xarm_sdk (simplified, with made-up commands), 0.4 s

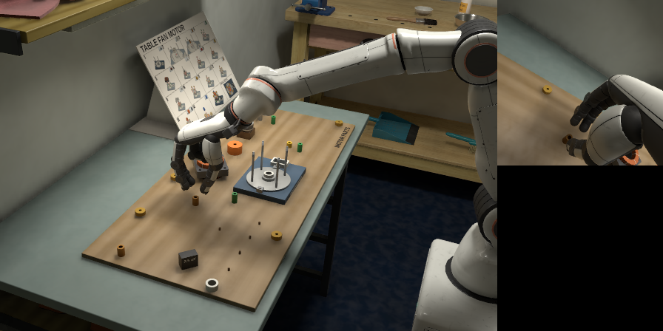R 722 118 72, 4 4 -100, 100 -7 4, 22, tips 21 45 177, 33 88 178, 9 88 178, -14 57 94, -30 55 85. Base. Camera 213 1103 766, 31 -81 -50, -92 -38 4
arm.set_servo_cartesian([721.6, 117.9, 72.2, 177.9, -2.4, 86.2])
arm.set_gripper_position(138)
arm.move_thumb(21.3, 44.8, 176.9)
arm.move_index(33.5, 88.2, 178.1)
arm.move_middle(9.3, 88.0, 178.2)
arm.move_ring(-14.1, 57.0, 94.3)
arm.move_little(-30.0, 55.0, 85.0)
base.move(0.0, 0.0, 0.0)

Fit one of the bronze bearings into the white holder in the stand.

arm.set_servo_cartesian([721.2, 117.8, 39.2, 177.9, -2.4, 86.1])
arm.set_gripper_position(44)
arm.move_thumb(21.4, 53.8, 176.9)
arm.move_index(33.5, 80.8, 178.2)
arm.move_middle(9.3, 78.8, 178.3)
arm.move_ring(-14.2, 56.9, 94.6)
arm.move_little(-29.6, 55.1, 85.2)
base.move(-0.2, -0.3, 0.0)
